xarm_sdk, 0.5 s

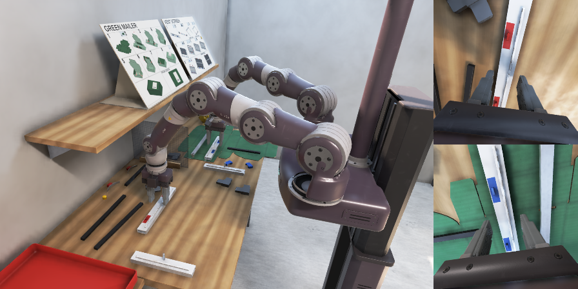R 489 -478 39, 1 0 -100, 100 0 1, 54. L 552 52 43, 0 0 -100, -100 0 0, 45. Base. Camera 158 821 681, 22 -87 -44, -97 -26 4
right.set_servo_cartesian([489.2, -478.0, 38.9, 179.7, -0.2, 90.2])
right.set_gripper_position(488)
left.set_servo_cartesian([551.6, 51.9, 43.0, 179.8, -0.1, -89.8])
left.set_gripper_position(406)
base.move(0.0, 0.0, 0.0)

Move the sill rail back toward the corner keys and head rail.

right.set_servo_cartesian([490.5, -478.0, 19.6, 179.9, 0.3, 90.7])
left.set_servo_cartesian([551.9, 51.8, 42.8, 179.9, -0.1, -89.8])
base.move(0.1, -0.2, 0.0)
